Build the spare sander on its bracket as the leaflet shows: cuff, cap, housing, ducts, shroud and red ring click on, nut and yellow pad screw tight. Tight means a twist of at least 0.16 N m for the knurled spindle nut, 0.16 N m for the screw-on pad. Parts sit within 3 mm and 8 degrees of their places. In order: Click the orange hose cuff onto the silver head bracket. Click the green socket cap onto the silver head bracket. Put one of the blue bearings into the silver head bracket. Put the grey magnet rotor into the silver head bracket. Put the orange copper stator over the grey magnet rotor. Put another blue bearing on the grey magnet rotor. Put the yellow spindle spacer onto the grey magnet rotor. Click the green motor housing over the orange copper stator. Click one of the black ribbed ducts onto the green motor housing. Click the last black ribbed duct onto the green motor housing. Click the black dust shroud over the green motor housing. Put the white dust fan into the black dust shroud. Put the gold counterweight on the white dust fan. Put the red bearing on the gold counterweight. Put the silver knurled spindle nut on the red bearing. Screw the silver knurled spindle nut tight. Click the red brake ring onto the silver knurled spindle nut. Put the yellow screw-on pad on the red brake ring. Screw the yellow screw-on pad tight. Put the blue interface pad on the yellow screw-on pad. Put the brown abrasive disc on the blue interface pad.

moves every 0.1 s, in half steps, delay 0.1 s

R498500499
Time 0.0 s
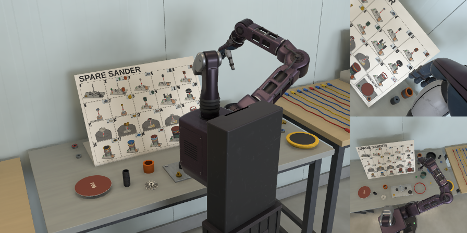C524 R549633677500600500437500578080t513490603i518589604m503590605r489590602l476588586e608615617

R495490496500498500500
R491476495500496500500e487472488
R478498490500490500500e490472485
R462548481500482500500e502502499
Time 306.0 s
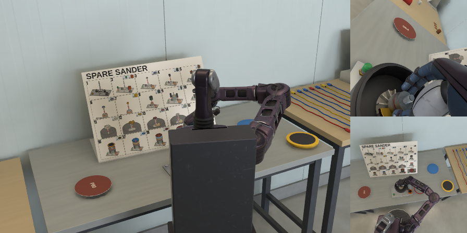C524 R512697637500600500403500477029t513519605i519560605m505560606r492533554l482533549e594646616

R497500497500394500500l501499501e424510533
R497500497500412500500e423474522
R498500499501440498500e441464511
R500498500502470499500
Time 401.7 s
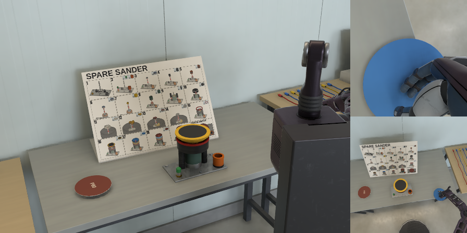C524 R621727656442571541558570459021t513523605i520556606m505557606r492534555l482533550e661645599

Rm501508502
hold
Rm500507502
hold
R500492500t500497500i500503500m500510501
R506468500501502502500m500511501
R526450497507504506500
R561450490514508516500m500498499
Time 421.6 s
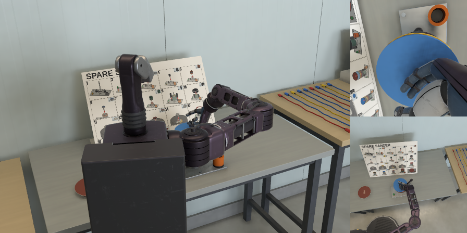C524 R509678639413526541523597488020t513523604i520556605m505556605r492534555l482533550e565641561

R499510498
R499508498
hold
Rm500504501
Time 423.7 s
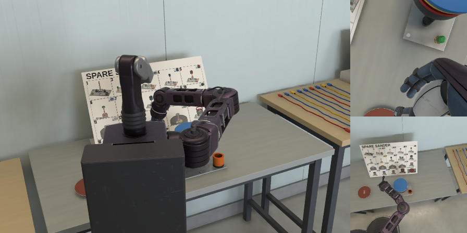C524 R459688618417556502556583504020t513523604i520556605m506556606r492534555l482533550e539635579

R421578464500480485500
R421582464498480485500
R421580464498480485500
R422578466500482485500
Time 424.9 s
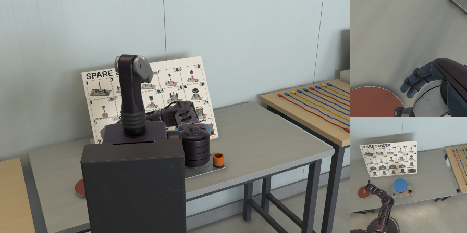C524 R431718605432571481568571518020t513523604i520556605m506556606r492534555l482533550e503649584

R493520496502500492500
R489536495503500488500
R487546496506500485500
R485546496506500487500
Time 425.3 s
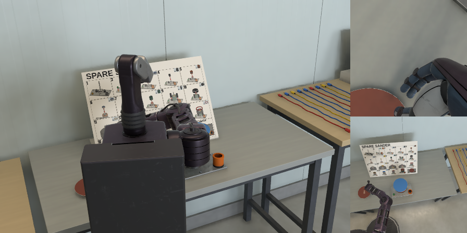C524 R430722605435574482571567519020t513523604i520556605m506556606r492534555l482533550e500651584

R483538493503500490500
R481522493e474524489
R477508492e482522489
R483498495499502510500e507524496
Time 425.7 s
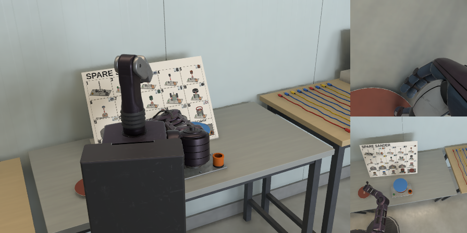C524 R426730604440579483576562520020t513523604i520556605m506556606r492534555l482533550e492656581

R491496495497500520500e533520501
R501494498493500531500e555528503
R504492499490500537500
R502494499490500537500
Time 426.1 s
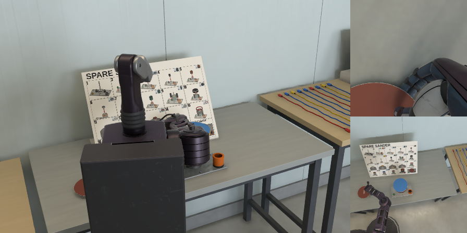C524 R425729604429568481566573518020t513523604i520556605m506556606r492534555l482533550e497660581

R497494497492500531500
R490496497495500519500
R487498494
R489498495499500502500
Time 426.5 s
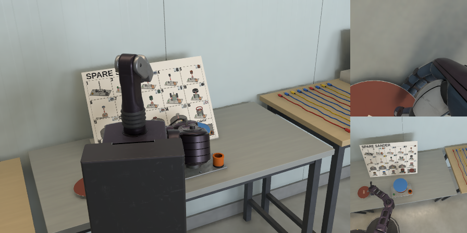C524 R424727604418553478552585514020t513523604i520556605m506556606r492534555l482533550e505665580

hold
hold
hold
R502500499498500508500t500504500i500495500m500494500
R502498499496500513500
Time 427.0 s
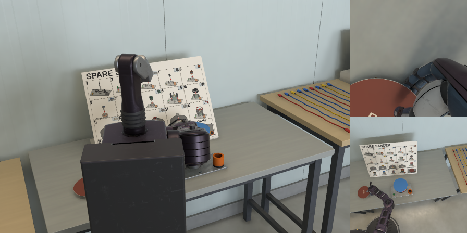C524 R423727603418553478551585514020t513523604i520556605m506556606r492534555l482533550e504666580

R502498499497500512500t500504500i500495500m500494499
R500498500t500504500i500495500m499494499
Rt500504500i500495500m500494500
Rt500504500i500495500m500495500
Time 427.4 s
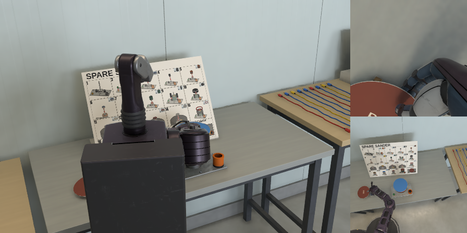C524 R423727603415547477545588512010t513527604i520550605m506549605r492534555l482533550e507667580

Rt500504500i500494500m500495500
Rt500504500i500495500
Rt500505500
R499498498499500502500t500503499i499498499
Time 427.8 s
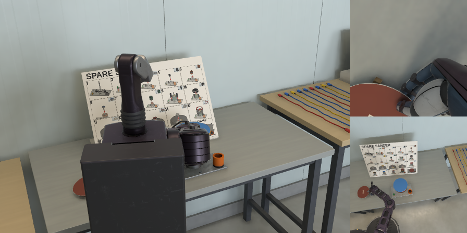C524 R423727603415547477545588512000t513531605i521544606m505543606r492534555l482533550e507668580

R499494498500500508500t501508497i498496498m499496497r500500499l501500499
R501490498496500515500t501513494i498494497m499493496r500500497l501500498
R501484498493500525500t502515494i498493497m499492495
R501476498492500531500m500493496l501500498
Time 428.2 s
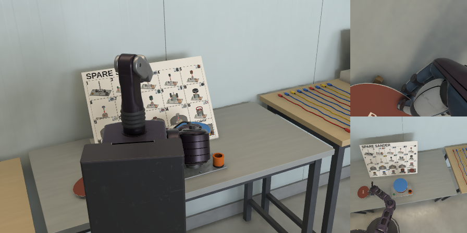C524 R423726603412542476541591511000t513533604i520543605m505543605r492534554l482533549e509669579

R501468498490500535500r500500498l500500498
R501458498491500533500r500500498
R500448500492500531500t501513495r500500498l500500498
R500450500496500524500
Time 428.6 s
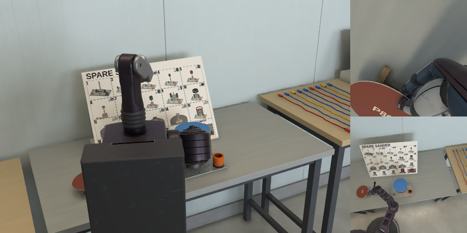C524 R423720603406523475523597506000t513533604i520542605m506542604r492534552l482533547e515673577

R501462498495500517500r500500498l500501498
R499478498497500510500
R497490497
Rr500501498l500501499
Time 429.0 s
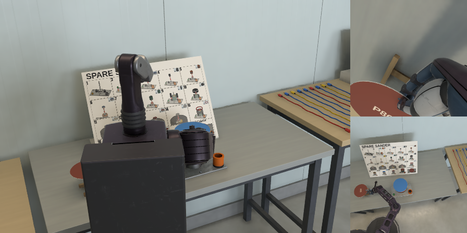C524 R423711603404508474507600502000t513533604i520542605m506542604r492534549l482534544e519674576

hold
hold
R514490502500502500500e518490503
R532478505500506500500t501514495i498494498r500501499l500500499e539482502
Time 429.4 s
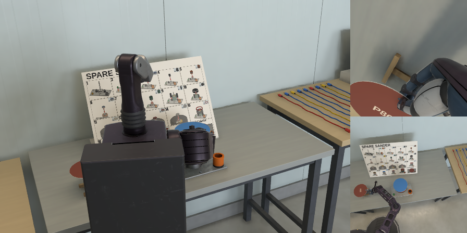C524 R423710603404507474507600502000t513533604i520542605m506542604r492534548l482535543e519674576

R559458510500510500500
R579444514500514500500
R593436517500516500500
R597432518500518500500
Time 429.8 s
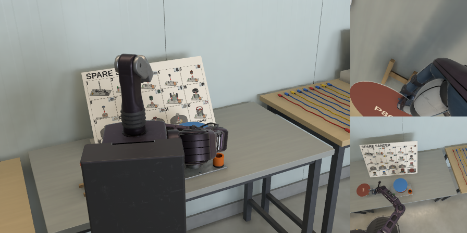C524 R436702606402507482507600501000t513533604i519543605m506542604r492535547l482535542e530669576

R597432518500518500500
R593434517500516500500
R595434518501516498500e575454469
R594432520501518498500
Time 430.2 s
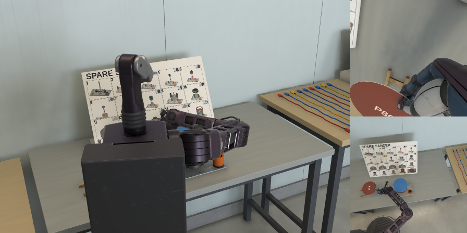C524 R456689610400508494508600500000t513533604i519543605m506542604r492535547l482535542e548662571

R595438518498518499500
R597446518498518499500
R600456519500518500500
R602468520501518498500
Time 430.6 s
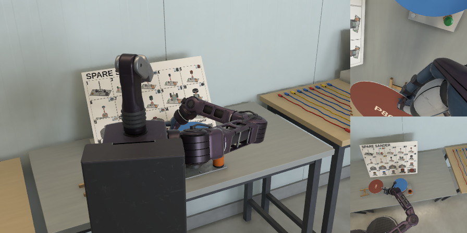C524 R475677615401509507508600499000t513533604i519543605m506542604r492535547l482535542e561654563

R606484521501520498500
R610494522500520500500
R614502523500520500500
R612504523501520498500
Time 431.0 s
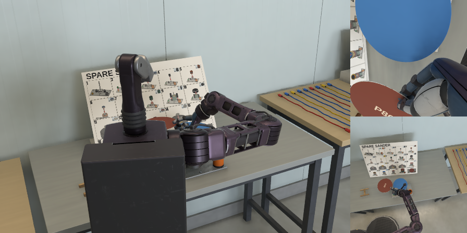C524 R494674619402509519509600498000t513533604i519543605m506542604r492535547l482535542e570651554

R610506522501522498500
R612506523501522498500
R610508522501522498500e519490470
R600510521500520500500e514488481
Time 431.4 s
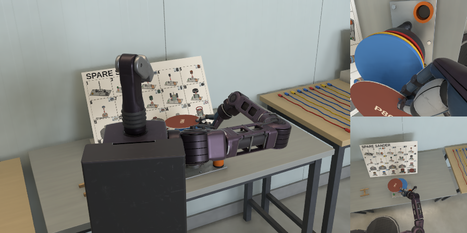C524 R521675625407510535509600497000t513533604i519543605m506542604r492535547l482535542e576649545

R567526514500514500500e507496489
R531540507e501510496
R506534500
hold
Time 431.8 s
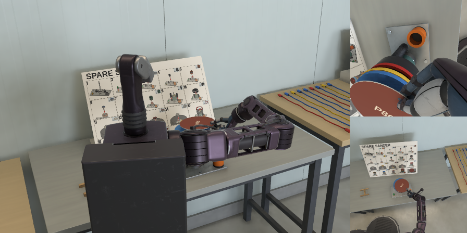C524 R533681628410510542509600496000t513533604i519543605m506542604r492535547l482535542e578649543

hold
R498498499t500514494i499495497m498494497r499501500
R498498499
R498504499502500501500
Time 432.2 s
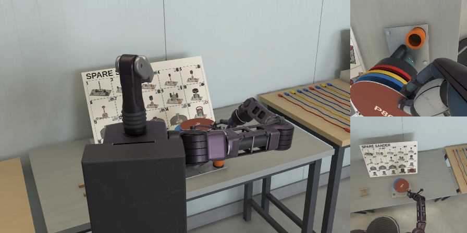C524 R533682628410510542509600496000t512533604i519543605m505542605r492536547l482535542e578649542

R499514498505500504500i499494498m500495498
R501526498509500505500
R501532498509500507500
R501530498507500504500
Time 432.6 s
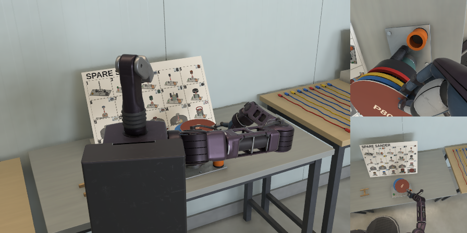C524 R533686628410506542507600500000t512534604i520543605m505543605r491536547l481535542e578651542

R499520498t500513495i499495498m500493497
R499510498502500501500
hold
hold
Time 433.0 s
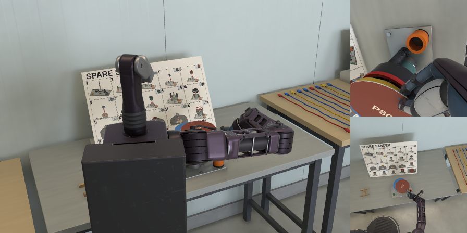C524 R533689628410503543505600502000t512533604i520543605m506543605r491536547l481535542e578653541

hold
Rt500507497i499498499m499496498
Rt500501500i499500500m499500500
Rt500498500i500502500m500502500
Rt500496500i500504500m501505500
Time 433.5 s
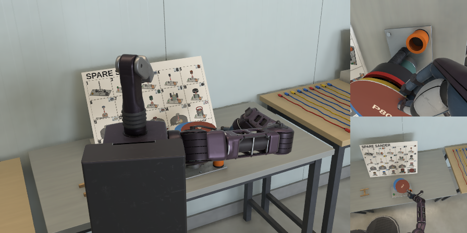C524 R533689628410503543505600502000t512532604i520543605m506543605r491536547l481535542e578653541

Rt500490500i501512500m501514500r500500501l500500501
Rt500490500i500512500m500512500r501497503l501498504
Rt500494500i500509500m499508500r500498505l500499503
Ri499503500r500499503l501499505
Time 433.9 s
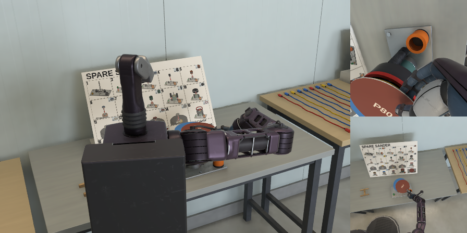C524 R533689628410503543505600502016t512524604i521552605m506554605r491535548l481534544e578653541

Rr500500502
Rr500501503l501499503
Rl500499502
Rr500500503l500500501
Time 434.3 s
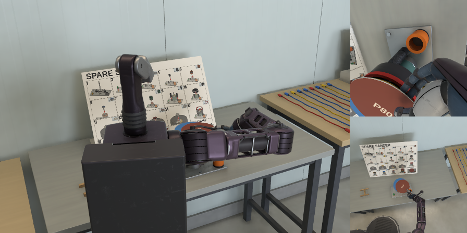C524 R533689628410503543505600502020t512522604i520556605m505556605r492534552l482533548e578653541

Rl500500501
hold
hold
R508500494r500500501
R517498490
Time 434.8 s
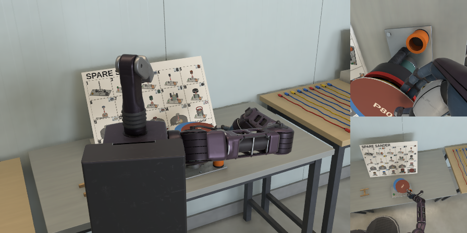C524 R533689628410503543505600502020t512522604i520556605m505556605r492534555l482533550e578653541

R528492489498500499500
R531486494496500499500
R519478507492500498500
R499476518492500498500
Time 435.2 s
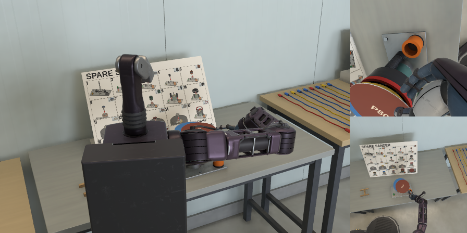C524 R539688626410504543505600500020t512522604i520556605m505556605r492534556l482533550e579652540

R480482519495500496500
R471494515
R468498510
R471498509
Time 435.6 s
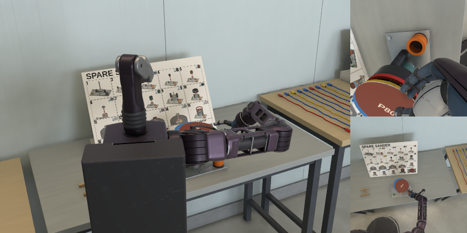C524 R537685630410507542507600497020t512522604i520556605m505556605r492534556l482533550e577652543

R478498506
R486498505
hold
hold
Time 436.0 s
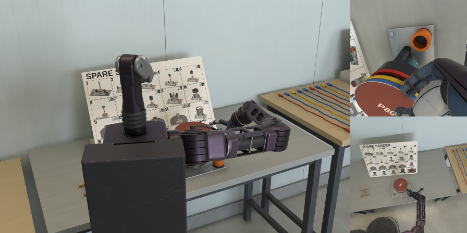C524 R532685631410507542506600497020t512522604i520556605m505556605r492534556l482533550e576652545

hold
R508500508
R519500522
R518498540
R508498552
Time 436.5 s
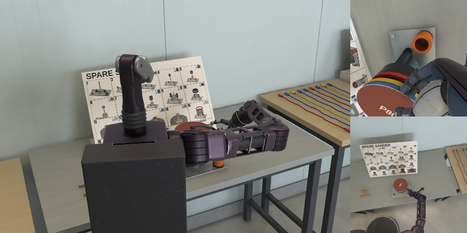C524 R534685633410507542506600497020t512522604i520556605m505556605r492534556l482533550e574653547

R497500557
R487500555
R482498543
R479498530
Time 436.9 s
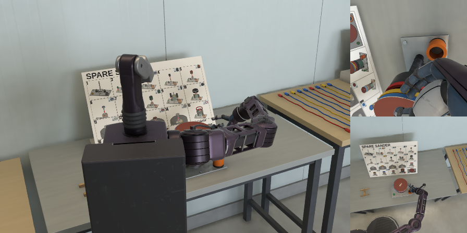C524 R535685644409507542506600497020t512522604i520556605m505556605r492534556l482533550e566654558

R484498512
R485498500
R491498495
R493498494
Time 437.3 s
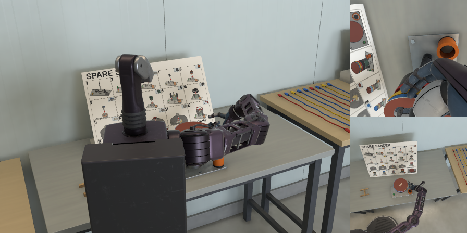C524 R532685648410507542506600497020t512522604i520556605m505556605r492534556l482533550e562654562

R495500496
hold
hold
hold
